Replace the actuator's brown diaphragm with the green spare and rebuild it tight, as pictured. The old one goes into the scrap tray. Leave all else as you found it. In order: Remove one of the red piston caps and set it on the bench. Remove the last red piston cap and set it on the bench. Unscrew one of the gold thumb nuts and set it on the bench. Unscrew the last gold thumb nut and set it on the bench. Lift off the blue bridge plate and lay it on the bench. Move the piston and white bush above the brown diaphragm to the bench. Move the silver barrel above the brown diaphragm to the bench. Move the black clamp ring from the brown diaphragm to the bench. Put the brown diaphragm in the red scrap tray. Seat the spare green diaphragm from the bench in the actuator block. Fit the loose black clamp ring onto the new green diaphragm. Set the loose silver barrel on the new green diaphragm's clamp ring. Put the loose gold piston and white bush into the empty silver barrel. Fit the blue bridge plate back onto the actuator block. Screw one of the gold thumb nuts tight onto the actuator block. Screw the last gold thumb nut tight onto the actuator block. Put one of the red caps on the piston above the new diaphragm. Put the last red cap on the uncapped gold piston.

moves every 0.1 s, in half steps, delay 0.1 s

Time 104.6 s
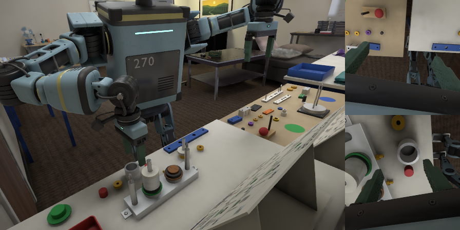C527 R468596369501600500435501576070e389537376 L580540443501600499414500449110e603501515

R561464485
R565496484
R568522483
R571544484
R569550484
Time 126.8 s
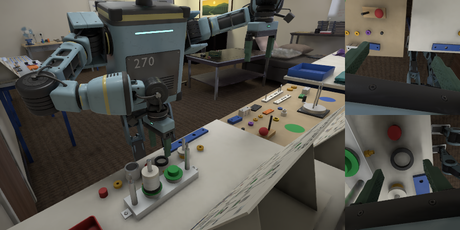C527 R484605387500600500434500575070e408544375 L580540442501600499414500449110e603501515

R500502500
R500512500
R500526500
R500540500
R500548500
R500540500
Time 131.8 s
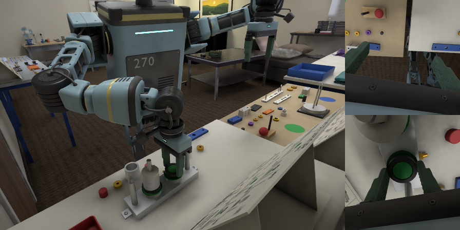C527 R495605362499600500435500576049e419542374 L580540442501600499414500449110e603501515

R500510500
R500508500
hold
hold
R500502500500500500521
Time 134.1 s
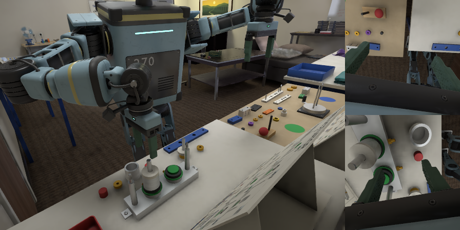C527 R476590367501600499435501576066e397535374 L580540443501600499414500449110e603501515

R449562511
R462550508
R476530505
R490514502
R498506501
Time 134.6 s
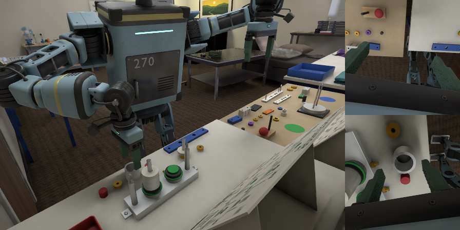C527 R462602370500600500435500576066e385539378 L580540442501600499414500449110e603501515

hold
hold
R501512502
R503524501
R503534501
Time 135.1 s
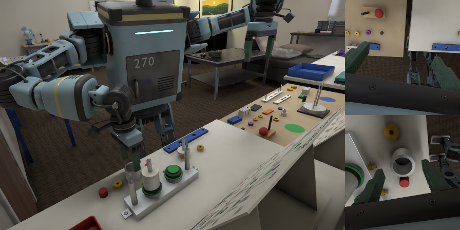C527 R462605370500600500435500576066e385540378 L580540443501600499414500449110e603501515

R500540500
R500534500
R500522500e504502499
R500510500
hold
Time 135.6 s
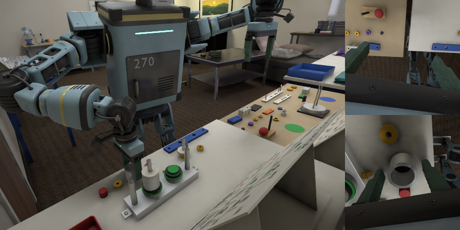C527 R462613370500600500435500576066e387543379 L580540442501600499414500449110e603501515

hold
R500500500500500500460
R500502500500500500460
R500500500500500500460
R500500500500500500460
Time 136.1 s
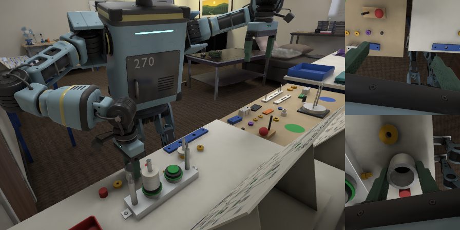C527 R462613370500600500435500576045e387543379 L580540442501600499414500449110e603501515

R500500500500500500490
R500500500500500500490
R500500500500500500490
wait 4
R500486500
R502472499
R511460496
R526456494
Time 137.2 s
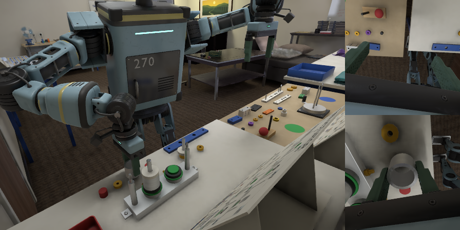C527 R463609370500600500435500576045e386542378 L580540442501600499414500449110e603501515

R550450490
R569448484
R579458483
R581474482
R585488481
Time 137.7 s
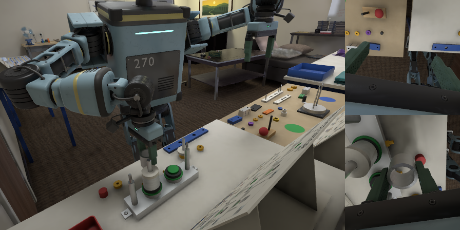C527 R479597366500600500435500576045e399539374 L580540442501600499414500449110e603501515

R585494481500500500500
R565498486
R540500491
R518500495
hold
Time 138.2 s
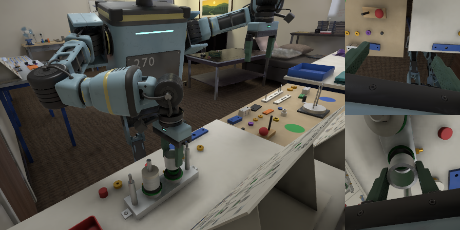C527 R496596363500600500435499576045e418539373 L580540442501600499414500449110e603501515

hold
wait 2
R500504500
R499508498
R499510498
R500510500e498498501
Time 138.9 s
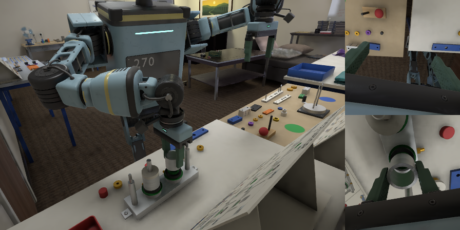C527 R496597362500600500435500576045e419539373 L580540442501600499414500449110e603501515

R500512500
R500510500
R498512501
R500510500
R500510500
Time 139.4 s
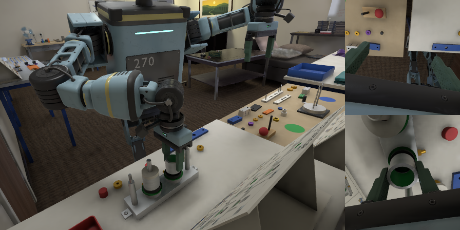C527 R496600362500600500435500576045e419540374 L580540442501600499414500449110e603501515

R500510500
hold
hold
hold
hold
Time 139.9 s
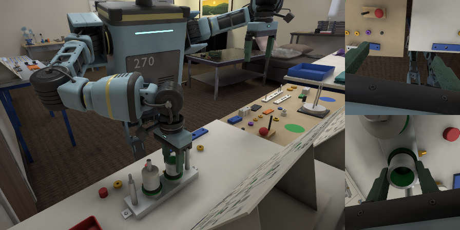C527 R496601362500600500435500576045e419541374 L580540443501600499414500449110e603501515

R500500500
R501496502
hold
hold
R502500499
R502504499500500500521
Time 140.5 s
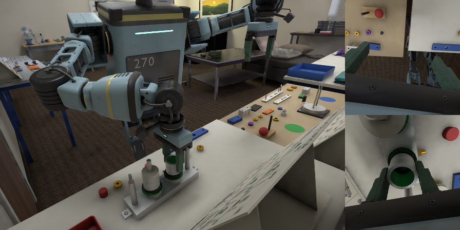C527 R496601362500600500435500576045e419541374 L580540442501600499414500449110e603501515

hold
hold
hold
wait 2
R500484500
R501466502
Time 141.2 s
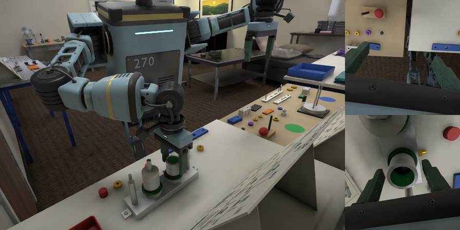C527 R496601362500600500435500576066e420541374 L580540442501600499414500449110e603501515

R502446512
R506436528500500500466
R516436552
R522448575e521478498
R525472587e528488500
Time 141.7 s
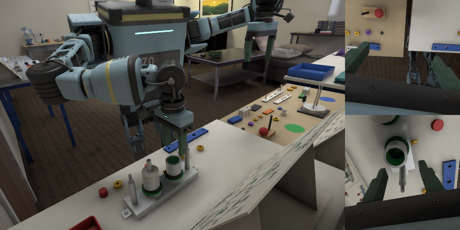C527 R497589367500600500435500576055e420536373 L580540442501600499414500449110e603501515

R525500587
R521530578
R517546562
R513546544
R509532529
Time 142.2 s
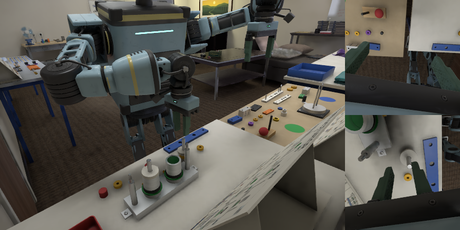C527 R503589390500600500435500576032e428538374 L580540442501600499414500449110e603501515

R503518514
R501506504
hold
hold
R500510500
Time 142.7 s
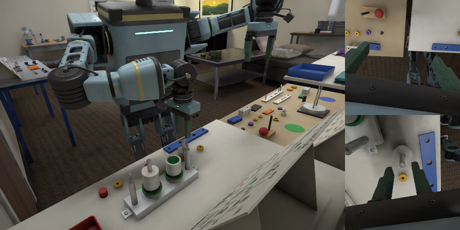C527 R505594394500600500435500576032e429541375 L580540442501600499414500449110e603501515

R499522498
R500534500
R500538500
R500534500
R500524500
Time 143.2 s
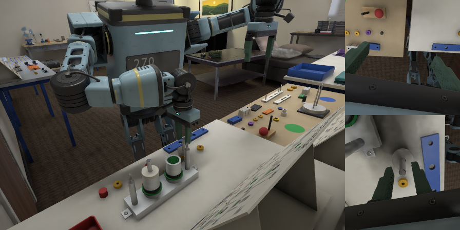C527 R505601394500600500435500576032e429544376 L580540442501600499414500449110e603501515

hold
R500502500
R500500500500500500468
hold
hold
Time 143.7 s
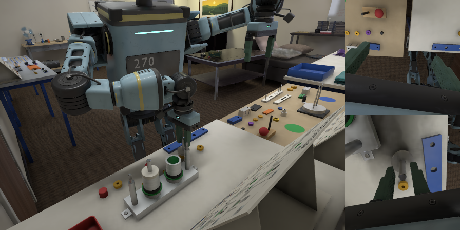C527 R505603394500600500435500576021e429545376 L580540442501600499414500449110e603501515

hold
hold
hold
R500484500
R499468498
R497444486
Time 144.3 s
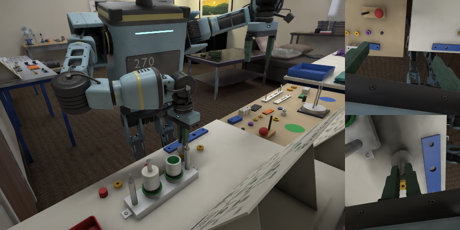C527 R505601394500600500434500576011e429545376 L580540442501600499414500449110e603501515

R493428475
R489412461e486448486
R486406452e482442486
R487408449
R484424448
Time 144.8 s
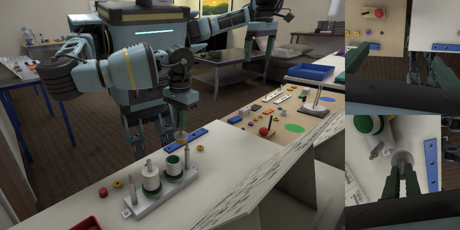C527 R502580384500600500435500576011e426534373 L580540442501600499414500449110e603501515

R484448440
R480476431
R480508431
R483532438
R487538456
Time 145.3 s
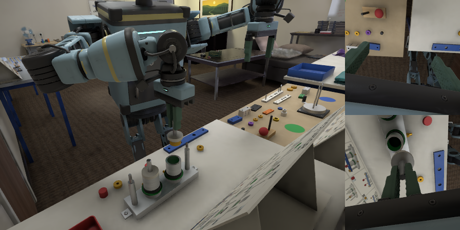C527 R498571369500600500435500576011e421528372 L580540442501600499414500449110e603501515

R492528473
R496514489
R499506498
hold
hold
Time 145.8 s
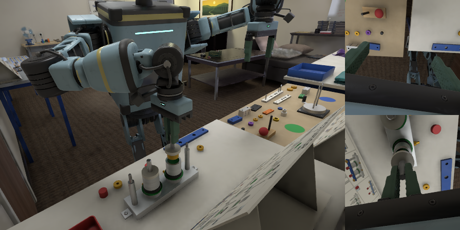C527 R496578362500600500435500576011e419531372 L580540442501600499414500449110e603501515

R500498500
hold
R500502500
R499506498
R497510499
R497510499
R500510500
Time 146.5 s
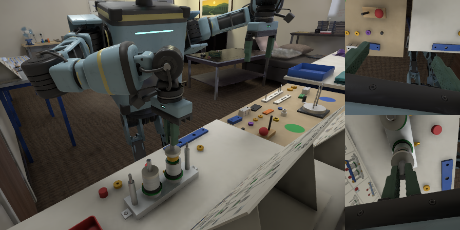C527 R495580362500600500435500576011e419531372 L580540442501600499414500449110e603501515

R500510500
R501510502
R500510500
R500512500
R500510500
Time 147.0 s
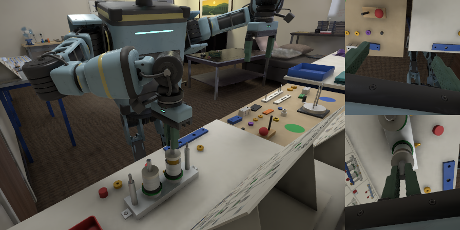C527 R496583362500600500435500576011e419533372 L580540442501600499414500449110e603501515

R500510500
R500510500
R500510500
R500510500
R500510500
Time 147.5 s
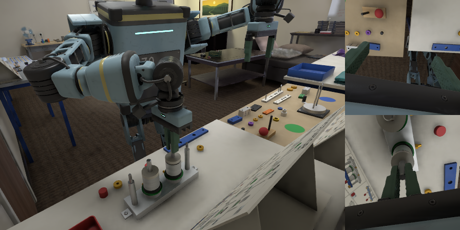C527 R496586362500600500435500576011e419534372 L580540442501600499414500449110e603501515

R500510500
R500510500
R500510500
R500510500
R500508500
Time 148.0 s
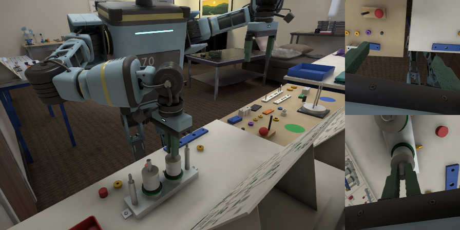C527 R496589362500600500435500576011e419536373 L580540442501600499414500449110e603501515

R500504500
hold
hold
R500500500500500500521
hold
hold
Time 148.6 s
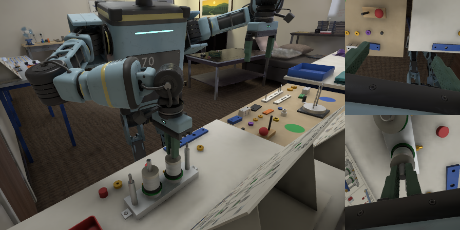C527 R496590362500600500435500576019e419536373 L580540442501600499414500449110e603501515

hold
hold
hold
R500484500e497486497
R501466502e499478496
R503456507e499478496
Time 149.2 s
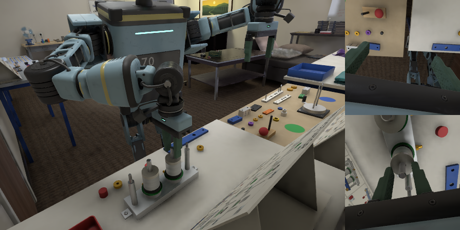C527 R496587362500600500435500576032e419535372 L580540442501600499414500449110e603501515

R503458518500500500524
R511476545
R518496570
R524514591
R527526603
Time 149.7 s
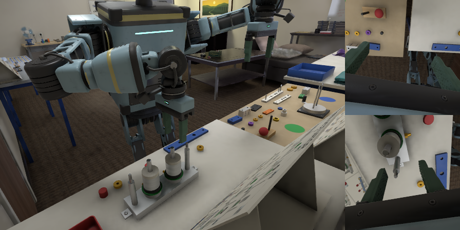C527 R498581371500600500435500576056e420532372 L580540442501600499414500449110e603501515

R525540606
R526552601
R525558600
R524558598e546534521
R523556594
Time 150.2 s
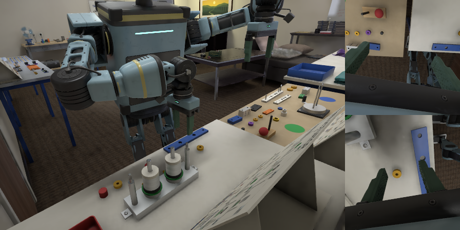C527 R505594402500600500435500576056e431541376 L580540442501600499414500449110e603501515

R519550585
R513540563
R511522539
R505510518
R502504506
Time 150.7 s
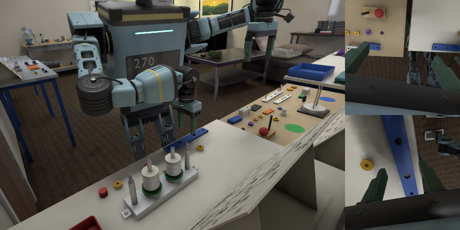C527 R509604419500600500435500576056e441549381 L580540443501600499414500449110e603501515

hold
hold
R500512500
R499526498
R499540498
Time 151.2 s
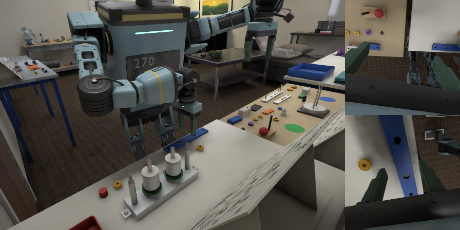C527 R510606419500600500435500576056e442550382 L580540442501600499414500449110e603501515

R499546498
R501540502500498500500
R500526500
R500512500500500500500
hold
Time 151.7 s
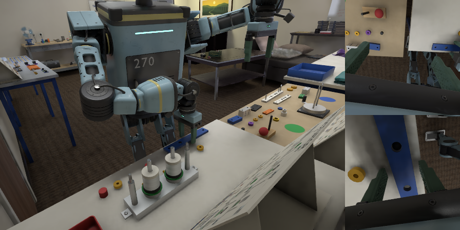C527 R510616419500600500434500575056e441555384 L580540442501600499414500449110e603501515

hold
R500500500500500500460
R500500500500500500460
R500500500500500500460
R500500500500500500464
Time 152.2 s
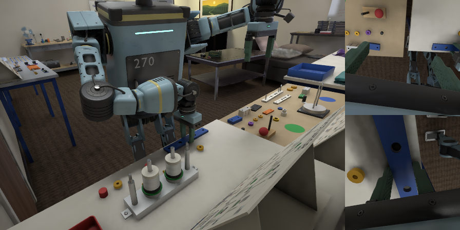C527 R510616419500600500434500575036e441555384 L580540442501600499414500449110e603501515

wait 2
R500484500
R499468496
R495458482
R488456464
R478448438
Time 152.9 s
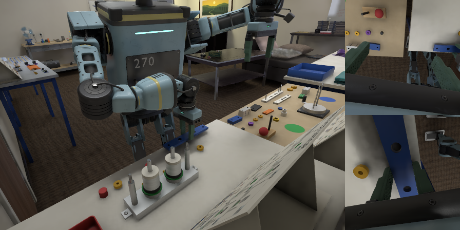C527 R509610418500600500434500575035e440552382 L580540443501600499414500449110e603501515

R472442414
R467438403
R467434401
R467434401e447450478
R467436401e451450482
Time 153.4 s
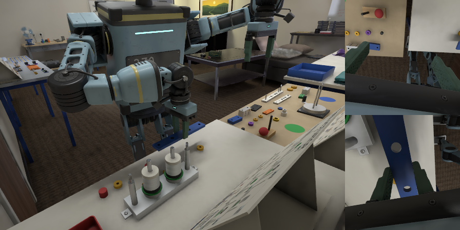C527 R502595395500600500434500575035e427542375 L580540442501600499414500449110e603501515

R466438400500500500500
R466442400
R465454398
R466468400
R475484422
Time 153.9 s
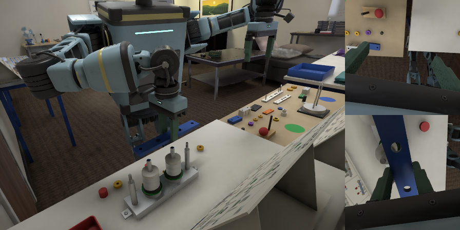C527 R492579368500600501434500575035e415531372 L580540442501600499414500449110e603501515

R483496449
R493512475
R499524492
R500518500
hold
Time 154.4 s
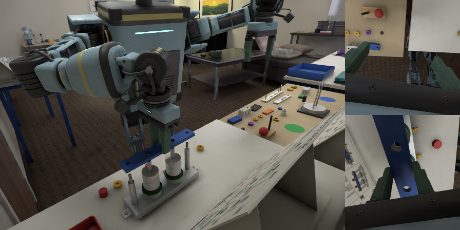C527 R488580355500600500434500575035e413531372 L580540442501600499414500449110e603501515

hold
hold
hold
R500504500
R500508500
R501510502
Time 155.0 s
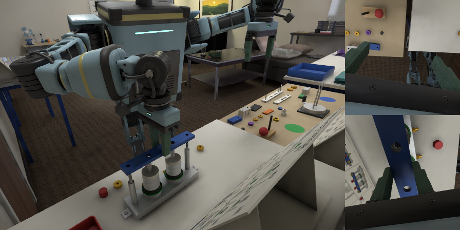C527 R488581355500600500434500575035e412531372 L580540442501600499414500449110e603501515

R501508502
R500510500
R500510500
R500510500
R500508500
